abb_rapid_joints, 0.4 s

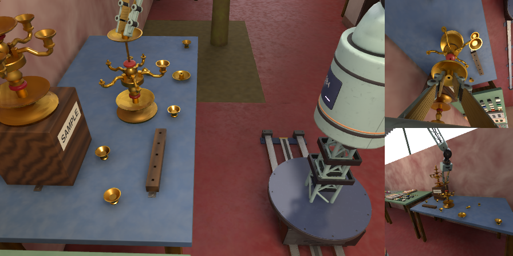R joints 15 39 104 50 37 -111, 865 -61 361, 29 41 -87, -81 58 0, 25. Torso joints 217. Base. Camera 595 912 784, 3 -74 -67, -100 -4 0
MoveAbsJ [15.0,39.0,103.8,50.4,37.3,-110.5], vmax, fine, tool0;
g_MoveTo 25.3;
Set_torso [217.3];
Set_base [0.0,0.0,0.0];

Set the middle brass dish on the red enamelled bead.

MoveAbsJ [15.1,42.6,105.0,55.9,34.5,-117.3], vmax, fine, tool0;
g_MoveTo 0.0;
